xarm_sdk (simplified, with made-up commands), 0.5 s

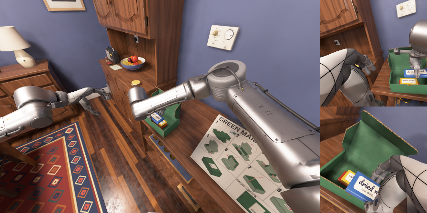R 644 69 963, 2 3 -100, 72 -70 0, 50, tips 13 17 134, 25 82 136, 7 83 136, -11 83 131. L 559 312 1103, 22 -46 -86, -92 21 -34, 75, tips 11 -5 134, 25 -97 135, 6 -96 136, -11 -97 131. Base. Camera 154 -4 1465, 75 6 -66, 7 -100 -1
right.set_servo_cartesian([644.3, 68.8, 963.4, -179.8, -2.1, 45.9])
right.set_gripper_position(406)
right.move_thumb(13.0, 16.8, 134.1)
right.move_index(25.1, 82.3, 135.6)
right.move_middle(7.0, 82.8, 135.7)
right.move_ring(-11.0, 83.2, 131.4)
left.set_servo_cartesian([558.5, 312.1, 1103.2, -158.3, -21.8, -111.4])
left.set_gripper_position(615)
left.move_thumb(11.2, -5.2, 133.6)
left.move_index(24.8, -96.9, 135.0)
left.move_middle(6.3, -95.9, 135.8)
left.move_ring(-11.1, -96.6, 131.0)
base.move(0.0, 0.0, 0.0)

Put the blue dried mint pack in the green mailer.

right.set_servo_cartesian([711.4, 58.6, 914.9, -180.0, -2.9, 46.3])
right.set_gripper_position(284)
right.move_thumb(14.0, 34.8, 131.1)
right.move_index(24.6, 72.7, 134.3)
right.move_middle(6.7, 76.8, 134.4)
right.move_ring(-10.6, 81.0, 131.1)
left.set_servo_cartesian([558.8, 311.5, 1103.1, -158.3, -21.9, -111.4])
left.set_gripper_position(616)
left.move_thumb(11.6, -5.0, 133.7)
left.move_index(24.8, -96.8, 135.0)
left.move_middle(6.3, -96.0, 135.8)
left.move_ring(-11.1, -96.5, 131.0)
